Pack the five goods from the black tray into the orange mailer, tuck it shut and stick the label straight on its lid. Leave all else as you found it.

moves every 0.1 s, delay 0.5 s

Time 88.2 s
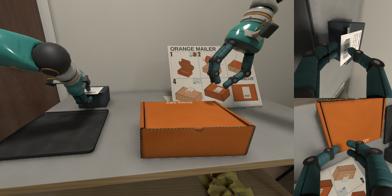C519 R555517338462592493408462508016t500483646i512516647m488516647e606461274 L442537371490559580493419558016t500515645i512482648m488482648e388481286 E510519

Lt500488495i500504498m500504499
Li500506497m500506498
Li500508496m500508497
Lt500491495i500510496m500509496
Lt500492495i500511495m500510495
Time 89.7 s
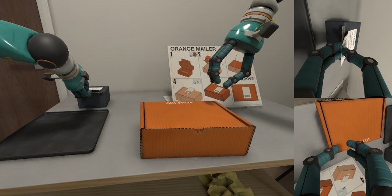C519 R555517338462592493408462508016t500483646i512516647m488516647e606461274 L443532369490559580493419558000t500505643i512492646m488493646e387478286 E510519

L541480478497501500500e525494520
L545487480497501500500e532501523
L547493483t500500499i500501499m500503497e537505524
L548496484499500500500i500502499m500502497e542506524
L549497483498500500500t500500498i500504499
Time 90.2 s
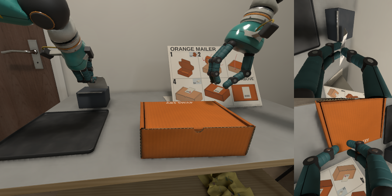C519 R555518338462592493408462508016t500483646i512516647m488516647e606462274 L453517360493563577494422563000t500504643i512490648m488490648e388471288 E510519

L549497483498501500500i500505499m500503497
L548496484t500498499i500507498m500505497e547496515
L548497484499500500500t500497500m500506498e548481513
L548496483499501499500e549475509
L548497483498501499500e549477505
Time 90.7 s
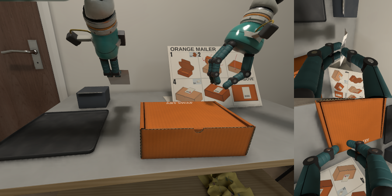C519 R555518338462592493408462508016t500483646i512516647m488516647e606462274 L480511349495567574495425566000t500505643i512490647m488491647e406471300 E510519

L548496484e550482501
L547498483499501500500e550483497
L546499482499501500500t500498499i500500499m500501500e547488494
L538504482t500497499m500501501e539499494
L525513482499501500500t500496499i500500499e528505495
